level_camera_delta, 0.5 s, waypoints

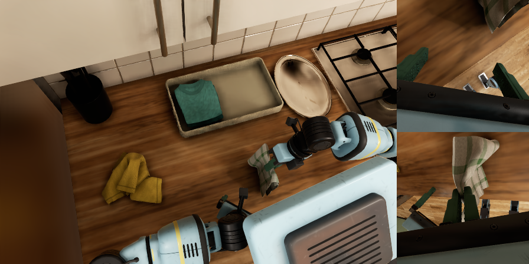R 226 904 302, -41 91 -12, 87 42 26, 7. L 143 979 191, 25 85 46, 88 0 -48, 110. Base. Camera 1944, 0 91 42, 100 -1 0

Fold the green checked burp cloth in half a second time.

R508513509490501532498 L500500500 B500500500
